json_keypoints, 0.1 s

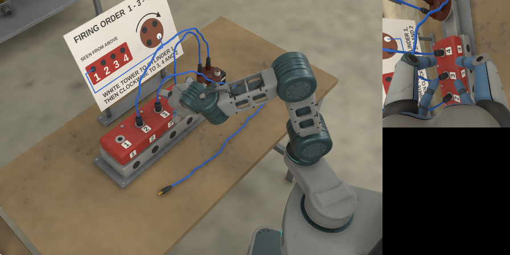R 588 -208 212, 38 -55 -74, 11 82 -56, 62, tips 0 -41 158, 41 0 158, 0 41 157, -41 0 157. Base. Camera 274 655 1214, 19 -59 -78, -96 -28 -2
{"arm": {"points": [542.9, -141.5, 300.9, 583.6, -242.0, 235.0, 592.7, -174.2, 188.9], "thumb": [0.0, -40.7, 157.6], "index": [40.7, 0.0, 157.6], "middle": [0.0, 40.7, 157.2], "ring": [-40.6, 0.0, 157.1]}, "base": [0.0, 0.0, 0.000]}

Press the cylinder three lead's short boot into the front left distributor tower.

{"arm": {"points": [521.2, -179.6, 308.8, 554.2, -269.2, 225.1, 587.0, -196.8, 201.6], "index": [40.9, 0.0, 157.5], "middle": [0.0, 40.7, 157.3], "ring": [-40.5, 0.0, 157.1]}}
